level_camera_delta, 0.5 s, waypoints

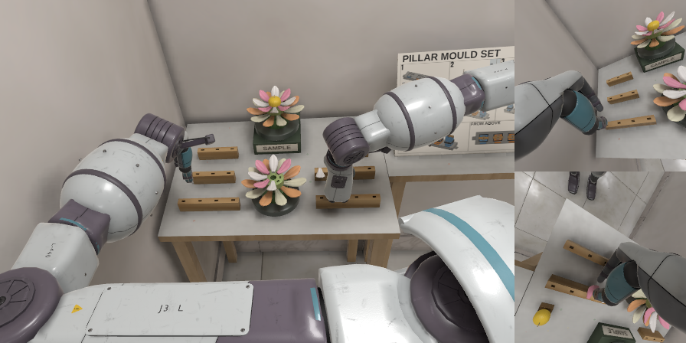R 127 862 773, 3 62 79, -22 77 -60, 6, tips 22 40 153, 24 77 155, 8 54 93. L -266 757 739, 0 100 0, 25 0 -97, 5, tips 21 -40 153, 24 -76 155, 8 -55 93. Base. Camera 928, -8 72 69, 99 11 0

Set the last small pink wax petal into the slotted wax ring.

R501511515500501500497t500503500i501496500m500500500 L500500500500500500499t500500500i501501500m500501499 B500500500
